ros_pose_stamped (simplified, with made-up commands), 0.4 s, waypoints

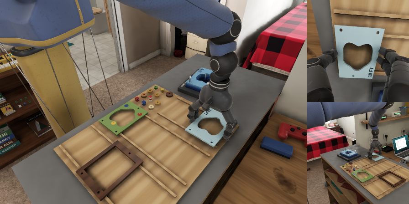R 908 -176 899, -1 1 -100, -95 31 1, 114, tips 0 -69 177, 15 68 178, -15 67 179. Camera 953 -728 1438, -35 69 -63, 91 42 -4
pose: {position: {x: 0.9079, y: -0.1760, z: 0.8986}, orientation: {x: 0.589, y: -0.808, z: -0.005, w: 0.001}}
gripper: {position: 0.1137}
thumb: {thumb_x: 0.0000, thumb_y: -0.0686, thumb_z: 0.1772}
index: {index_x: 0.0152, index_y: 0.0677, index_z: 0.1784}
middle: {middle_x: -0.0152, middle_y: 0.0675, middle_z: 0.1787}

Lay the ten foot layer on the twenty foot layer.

pose: {position: {x: 0.8956, y: -0.1403, z: 0.9699}, orientation: {x: 0.593, y: -0.805, z: -0.005, w: -0.002}}
gripper: {position: 0.0985}
thumb: {thumb_x: 0.0000, thumb_y: -0.0367, thumb_z: 0.1763}
index: {index_x: 0.0152, index_y: 0.0411, index_z: 0.1784}
middle: {middle_x: -0.0152, middle_y: 0.0410, middle_z: 0.1787}
